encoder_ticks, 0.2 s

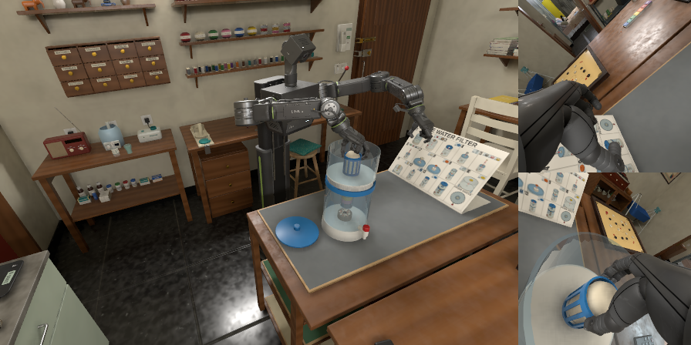R joints 117 51 -106 98 97 -57 16, 570 -182 1114, 0 -1 -100, 85 53 0, 54, tips 12 7 105, 20 73 106, 5 74 105, -9 36 47, -18 35 43. L joints 104 47 -101 87 83 -57 30, 631 210 1064, 0 -1 -100, -97 26 0, 34, tips 13 -7 93, 13 -71 93, 5 -37 62, -8 -34 56, -18 -33 50. Torso joints 723. Base. Camera 1044 -946 1570, -70 50 -52, 61 79 -7
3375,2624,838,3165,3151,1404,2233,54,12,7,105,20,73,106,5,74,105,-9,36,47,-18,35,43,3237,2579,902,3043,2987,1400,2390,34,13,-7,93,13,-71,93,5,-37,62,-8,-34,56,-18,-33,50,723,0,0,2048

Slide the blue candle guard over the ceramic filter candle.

3372,2626,837,3167,3147,1408,2235,40,12,24,104,19,66,105,5,64,104,-9,36,47,-18,35,43,3237,2579,902,3043,2987,1400,2390,34,13,-7,93,13,-72,93,5,-37,62,-8,-34,55,-18,-32,50,723,0,0,2048
